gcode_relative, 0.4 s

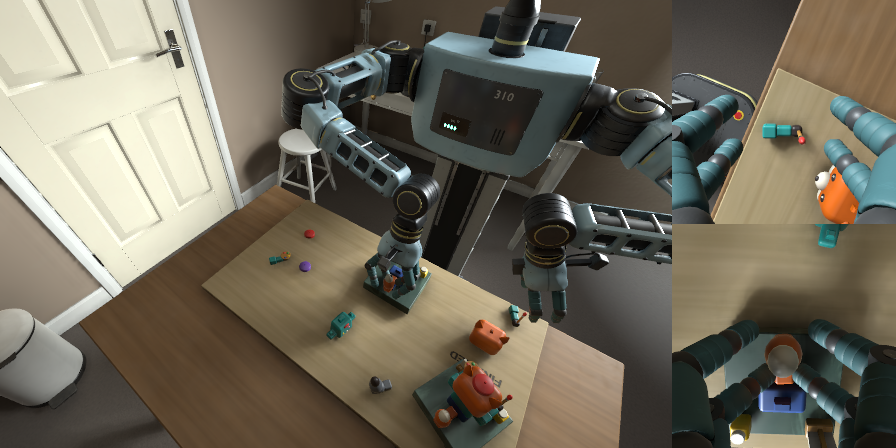R 431 -6 81, 20 1 -98, 2 -100 0, 34, tips 19 -25 131, 19 25 131, -19 14 129, -19 -13 129. L 300 266 102, -14 33 -93, 92 38 0, 64, tips 19 40 131, 19 -40 131, -19 -40 131, -19 40 131. Base. Camera 814 119 650, -58 -41 -71, -58 81 1

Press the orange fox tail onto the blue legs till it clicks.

T1 G91 G1 X-0.1 Y-0.2 Z-8.7 A0.0 B0.0 C0.0 S33.8
T2 G91 G1 X0.0 Y0.0 Z0.0 A0.0 B0.0 C0.0 S64.5
